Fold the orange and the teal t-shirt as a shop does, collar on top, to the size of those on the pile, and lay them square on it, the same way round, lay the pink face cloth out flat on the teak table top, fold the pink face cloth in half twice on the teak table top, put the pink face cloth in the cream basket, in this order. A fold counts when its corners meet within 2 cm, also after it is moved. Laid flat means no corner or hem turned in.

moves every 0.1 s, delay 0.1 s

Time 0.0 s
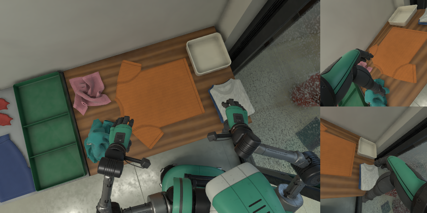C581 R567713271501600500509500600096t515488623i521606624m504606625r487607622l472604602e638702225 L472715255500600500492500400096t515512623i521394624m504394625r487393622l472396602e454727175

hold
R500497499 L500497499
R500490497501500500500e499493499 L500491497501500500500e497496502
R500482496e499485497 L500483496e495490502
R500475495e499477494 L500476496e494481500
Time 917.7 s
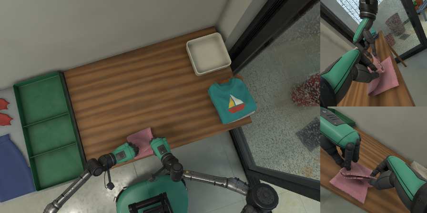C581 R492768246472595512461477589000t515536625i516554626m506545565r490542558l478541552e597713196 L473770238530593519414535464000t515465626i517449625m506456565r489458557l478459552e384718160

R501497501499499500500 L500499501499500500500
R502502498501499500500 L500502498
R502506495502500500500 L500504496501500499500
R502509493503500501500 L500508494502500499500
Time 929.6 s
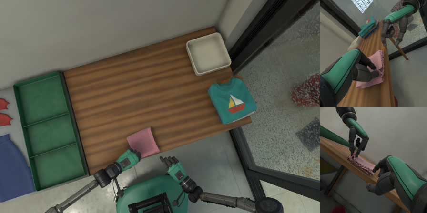C581 R507786225450569552459428555023t515521624i515573625m507544574r490541566l479539560e606716181 L474781232522595523419531451000t515463626i516445627m507455564r490458558l478460552e382713159

L493500503504502495500e496511490
L494501502503502496500e497516488
Le499512492
hold
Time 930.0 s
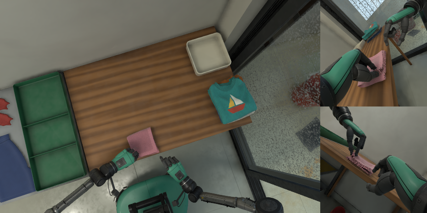C581 R507786225450569552459428555023t515521624i515573625m507544574r490541566l479539560e606717181 L471781233530591527420540455000t515463626i516445627m507455564r490458557l478459552e381716156

hold
hold
R501498502498500498500 L501500500500500501500
R503496504496500497500 L501500500499500502500
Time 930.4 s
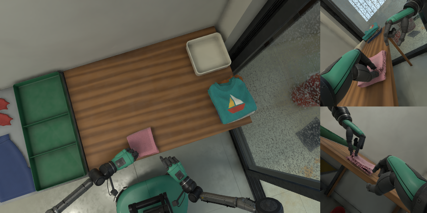C581 R507786225450569552459428556023t515521624i515573625m507544574r490541566l479539560e606716181 L471781233531591527420541456000t515462626i516445627m507455564r490458557l478459552e381717155

R505493506494500495500 L502500500498500504500
R506492506493499494500 L502501501498501504500
R506491507492499493500 L503501501498501505500
R507491508491499493500 L502502500497501505500e505488512
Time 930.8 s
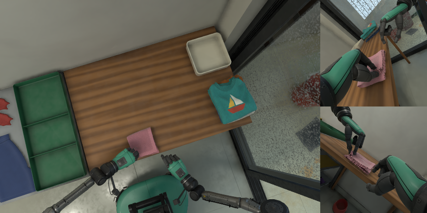C581 R509784227455577546453436561023t515521624i515573625m507544574r490541566l479539560e608711180 L472781233527593525418536456000t515463626i516445627m507455564r490458557l478459552e382712159

R507491509491500493500 L503500501497501505500
R507491509491500492500 L502502501497500505500
R506491509492499492500 L502500502498500505500
R506492507493499493500 L502501500497500505500
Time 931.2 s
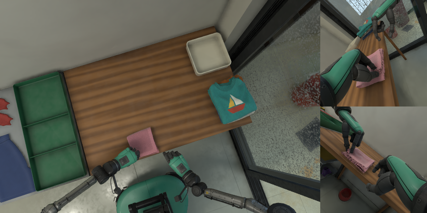C581 R512780230463586535447449568023t515521624i515573625m507544574r490541566l479539560e610704179 L473782234520596521415528455000t515463626i516445627m507455564r490458557l478459552e384707164

R505494506494500495500 L502501500498501504500
R504495504495500496500 L501500501498501503500
R502496503497500498500
R501498501
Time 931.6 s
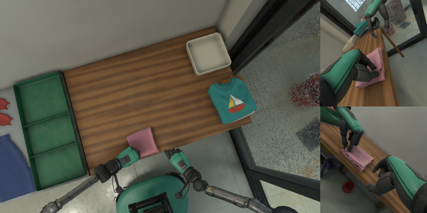C581 R514778232469591528443458571023t515521624i515573625m507544574r490541566l479539560e611699178 L473782234516597518414522455000t515463626i516445627m507455564r490458557l478459552e386705167

hold
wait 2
R501500502499498498500 L500502499497500506500i502512496
R501500504498496497500 L500503499494500512500t500493497i501505498m500501502r500500502l501500501
R502499507498494496500 L499502499494500512500t500506499i500492500m500500506r500503503l500501503
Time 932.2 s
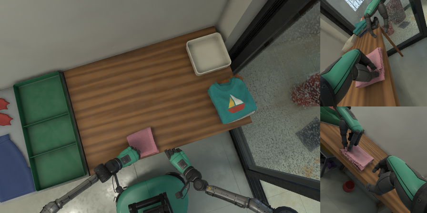C581 R514778232469591527442460571023t515521624i515573625m507544574r490541566l479539560e611699178 L473783234513598517413520454000t515463626i516445627m507455564r490458557l478459552e387704168

R502499508497493495500 L498501499t500515499i499484499m500500506r500500505l501502506
R502498508497492494500 L497500498499500503500t500516499i499483499r500501504
R501497509497491494500 L496500498i499485498m500500502l501501504
R502498509497491494500 L497500498499500502500t500505500i500490499m500500502r500500502l500500502
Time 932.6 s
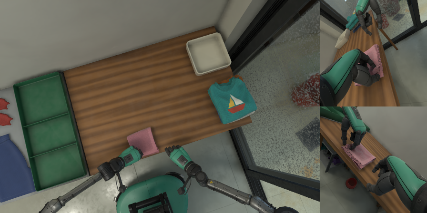C581 R515778235473594521434466567023t515521624i515573625m507544574r490541566l479539560e611698178 L472783233502599512412507453016t515475625i515432626m507455571r490459562l479461557e389700171

R503499510496491493500 L498500499498500502500t500501500i500494499m500501503r500500502l500500502
R503499509496491493500 L499499499498500503500i500501500r500500502
R502498509496491494500 L498499499499500503500i500503501r500500502
R502498508497491494500 L497499498499500503500i500504501
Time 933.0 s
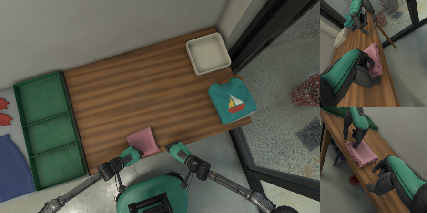C581 R516777239480597514423475559023t515521624i515573625m507544574r490541566l479539560e610699180 L471783233499600510412504453024t515479624i515423624m507456573r490459565l479461560e390699171

R501498507497492495500 L497499498498500503500r500500501
R501498506497493495500 Li500503500
R500498505498494496500
R500499503499496498500
